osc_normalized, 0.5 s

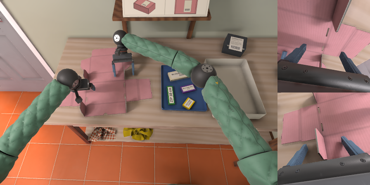R 887 58 21, -65 17 -74, 25 97 1, 100. L 827 301 67, 32 -9 -94, 25 97 -1, 100. Base. Camera 245 155 856, 50 -14 -86, -33 -94 -3

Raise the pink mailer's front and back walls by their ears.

[-0.004, 0.000, 0.145, 0.000, 0.000, 0.000, -0.82, -0.413, 0.137, 0.003, -0.125, -0.529, 0.008, -0.82, 0.000, 0.000, 0.000]
